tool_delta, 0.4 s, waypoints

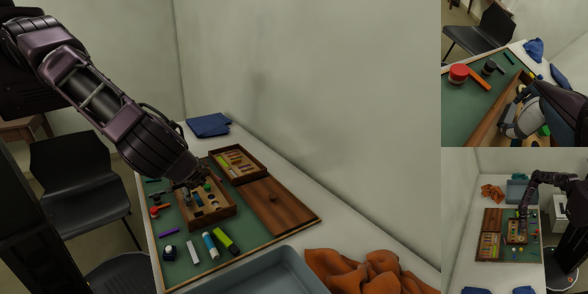R -134 531 579, 0 100 0, -42 0 91, 25, tips 14 12 104, 13 63 105, 5 37 52, -9 36 47, -18 35 43. Base. Camera 573, -1 49 87, 100 3 0

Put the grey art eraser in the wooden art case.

R500499508500500500485t501515498i502486498m500500500r500500500l500500500 B500500500
